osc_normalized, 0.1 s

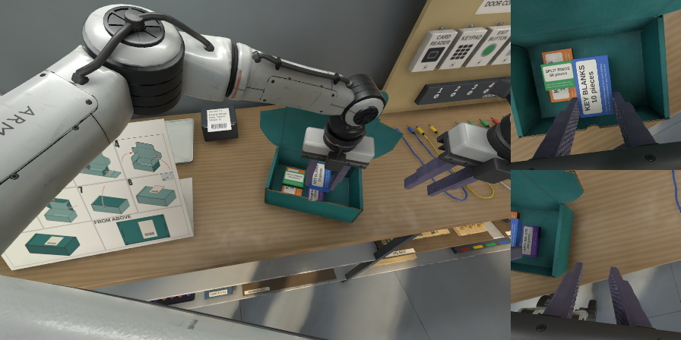R 466 -295 162, 19 12 -98, -9 -99 -14, 40. L 487 -95 96, 10 -1 -99, -8 -100 0, 49. Base. Head 10 52. Camera 144 13 555, 61 11 -79, 17 -98 0

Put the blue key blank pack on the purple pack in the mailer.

[0.000, 0.000, 0.000, 0.000, 0.000, 0.000, 0.38, -0.001, -0.010, -0.088, 0.000, 0.000, 0.000, 0.38, 0.000, 0.000, 0.000, 0.000, 0.000]
